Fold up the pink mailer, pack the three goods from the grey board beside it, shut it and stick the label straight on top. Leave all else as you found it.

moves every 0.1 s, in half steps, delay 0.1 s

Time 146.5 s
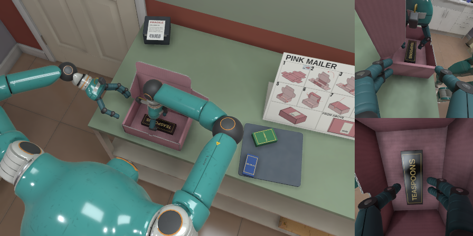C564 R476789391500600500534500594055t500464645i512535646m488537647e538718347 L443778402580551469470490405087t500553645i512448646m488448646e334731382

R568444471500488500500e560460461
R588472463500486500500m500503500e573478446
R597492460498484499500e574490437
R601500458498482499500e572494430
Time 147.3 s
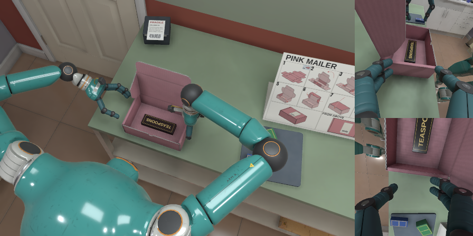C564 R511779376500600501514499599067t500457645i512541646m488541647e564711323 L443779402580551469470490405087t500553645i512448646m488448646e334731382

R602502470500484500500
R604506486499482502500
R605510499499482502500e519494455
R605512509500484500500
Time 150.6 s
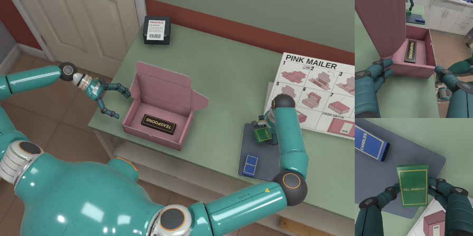C564 R582787377500600500475500597050t500466645i512533646m488533647e574715303 L443778402580551469470490405087t500553645i512448646m488448646e334730382

R441430491500486500500e504462483
R417464487497480501500e502478489
R401484486500476500500
R395498484500476500500
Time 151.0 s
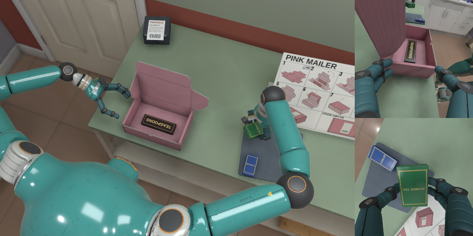C564 R568778375500600500464500593050t500466645i512533646m488533647e575709300 L443779402580551469470490405087t500553645i512448646m488448646e334731382

R395500487499476502500
R395500487499474502500
R394500488500474500500
R395500494500476500500e486498539
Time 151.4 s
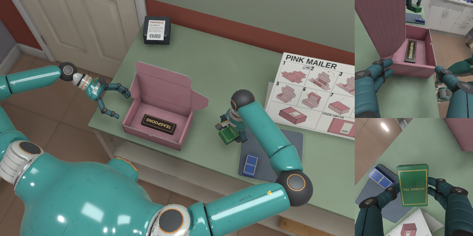C564 R544778371500600500446500584050t500466645i512533646m488533647e574709302 L443779402580551469470490405087t500553645i512448646m488448646e334731382

R394500503499474502500e480498551
R396500514499474502500
R397500527500476500500
R399500535499476502500
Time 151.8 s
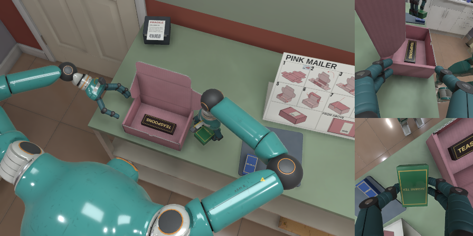C564 R521777373500600500431500573050t500466645i512533646m488533647e570709312 L443778402580551469470490405087t500553645i512448646m488448646e334731382

R403500540499476502500
R400500543502474501500
R401500542502474501500e432502575
R401498542500476500500
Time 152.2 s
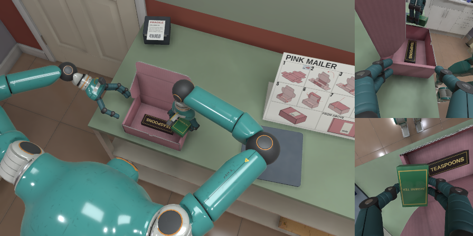C564 R496778382500600500417500556050t500466645i512533646m488533647e554712334 L443779402580552469470490405087t500553645i512448646m488448646e334731382

R401498542500476500500
R401500539501476503500
R404500538501476503500
R423500532502480501500
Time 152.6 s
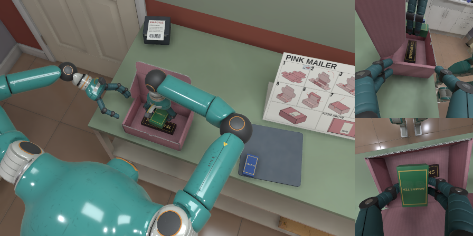C564 R477777390500600499409500542050t500466645i512533646m488533647e541713345 L443779402580552469470490405087t500553645i512448646m488448646e334731382

R447500522502486501500
R472498512
R492500504500498500500
R500500500
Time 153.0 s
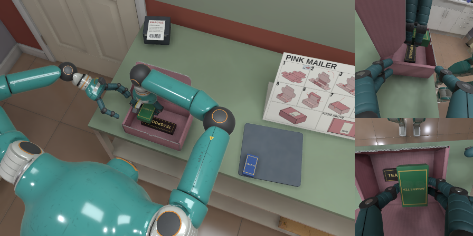C564 R467777394500600500406500534050t500466645i512533646m488533647e529715351 L443779402580551469470490405087t500553645i512448646m488448646e334731382

hold
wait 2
R503524499e500506500
R503550499e500520500
R503576499e497540501
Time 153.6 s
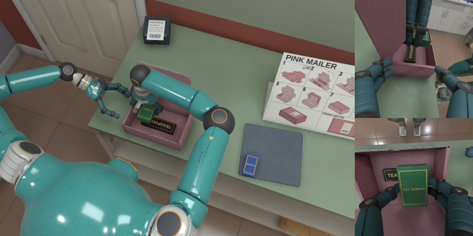C564 R467781394500600500406500534050t500466645i512533646m488533647e529717351 L443778402580551469470490405087t500553645i512448646m488448646e334731382

R500588500e496548499
R501566498
R501534498t500507499i500495499m500494499
R500512500t500502500i500498500m500498500
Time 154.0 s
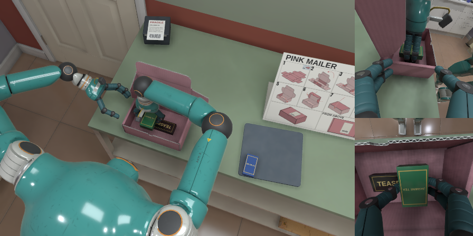C564 R468796394500600499406500533050t500466645i512533646m488533647e528724351 L443779402580551469470490405087t500553645i512448646m488448646e334731382

Rt500499500i500501500m500501500
Rt500498500i500502500m500502500
Rt500497500i500504500m500504500
Rt500496500i500505500m500505500
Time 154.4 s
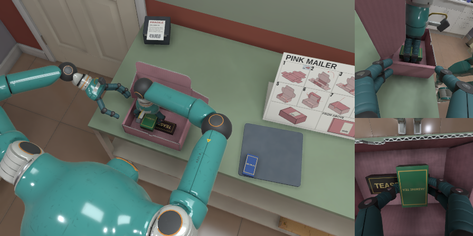C564 R468797394500600500406500534053t500464645i512535647m488535647e528724351 L443779402580551469470490405087t500553645i512448646m488448646e334731382

Rt500496500
hold
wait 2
R502496501
R500478500
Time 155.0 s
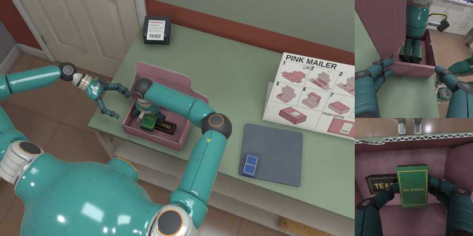C564 R467797394500600500406500534062t500460645i512539646m488539647e528725351 L443779402580551469470490405087t500553645i512448646m488448646e334731382

R500454500t500504500i500496500m500496500
R509430497i500497500m500497500
R523420487t500503500i500497500m500497500
R551438474t500503500i500498500m500498500
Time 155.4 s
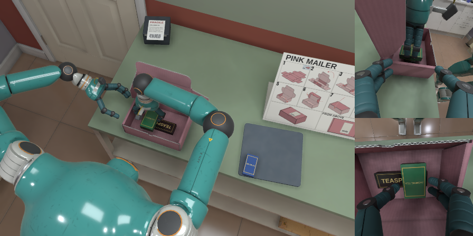C564 R468788394500600500406500534057t500462645i512537647m488537647e530720351 L443779402580551469470490405087t500553645i512448646m488448646e334731382

R576470462t500501500i500499500m500499500e573474460
R590492457
R592498456500498500500t500499500
R594500455
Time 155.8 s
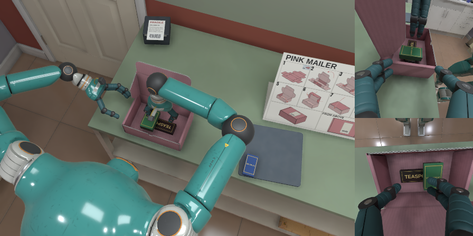C564 R483779387499600500406500534054t500464645i512535647m488536647e544714342 L443779402580551469470490405087t500553645i512448646m488448646e334731382

R591500455
R591500455e562488431
R592500456e558484426
R591500455
